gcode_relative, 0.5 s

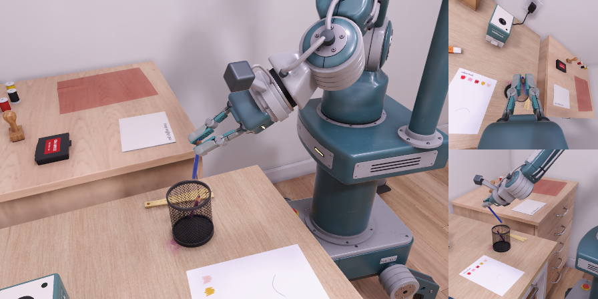R 436 319 261, 84 -9 -53, 28 -76 58, 6. Camera 476 727 506, -15 -83 -53, -98 20 -4

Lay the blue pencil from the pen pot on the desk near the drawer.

G91 G1 X-16.1 Y-13.4 Z-15.1 A-7.4 B18.6 C3.2 S4.1
